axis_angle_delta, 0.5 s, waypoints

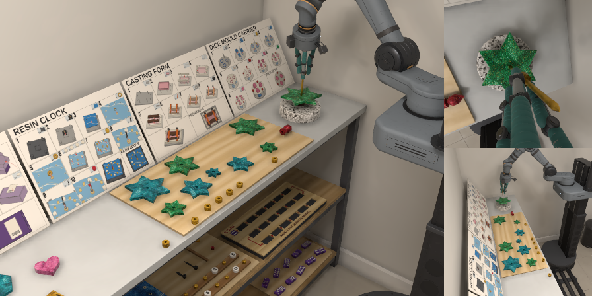R 613 -194 185, 14 -25 -96, 47 -84 28, 25. Base. Camera -422 1563 1075, 54 -66 -52, -77 -63 1

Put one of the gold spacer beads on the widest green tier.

position: -0.2 0.2 -7.4; rotation: -0.68 -0.72 0.10 0.9; gripper: 2.4
